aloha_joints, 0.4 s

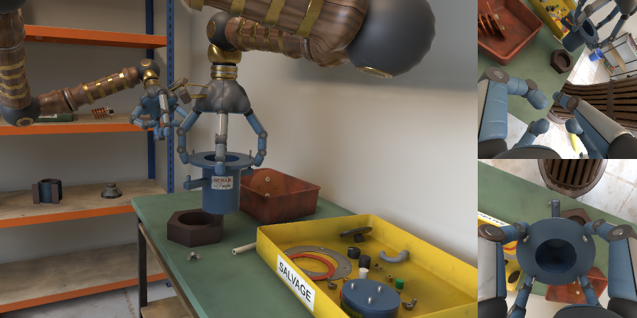R joints 36 76 -94 129 76 -96 37, 481 -47 210, 0 0 -100, 57 82 0, 144, tips 0 -85 179, 81 -2 179, 0 79 179, -83 -1 179. L joints 87 47 -81 113 101 -99 111, 499 290 219, -11 -76 -65, -10 -64 76, 14, tips 0 0 178, 34 0 132, 0 -34 132, -34 0 132. Torso joints 397. Base. Camera 16 -762 401, 57 79 -22, 82 -58 4
[1.524, 0.815, -1.412, 1.978, 1.764, -1.734, 1.931, 0.07, 0.000, 0.000, 0.178, 0.034, 0.000, 0.132, 0.000, -0.034, 0.132, -0.034, 0.000, 0.132, 0.631, 1.319, -1.638, 2.247, 1.331, -1.671, 0.645, 0.74, 0.000, -0.085, 0.179, 0.081, -0.002, 0.179, 0.000, 0.079, 0.179, -0.083, -0.001, 0.179, 0.397, 0.000, 0.000, 0.000]

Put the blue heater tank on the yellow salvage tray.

[1.524, 0.816, -1.411, 1.977, 1.764, -1.735, 1.929, 0.07, 0.000, -0.001, 0.178, 0.034, 0.000, 0.132, 0.000, -0.034, 0.132, -0.034, 0.000, 0.133, 0.833, 1.356, -1.638, 2.217, 1.363, -1.646, 0.341, 0.66, 0.000, -0.067, 0.179, 0.049, 0.000, 0.176, 0.000, 0.047, 0.176, -0.049, 0.000, 0.176, 0.397, 0.000, 0.000, 0.000]
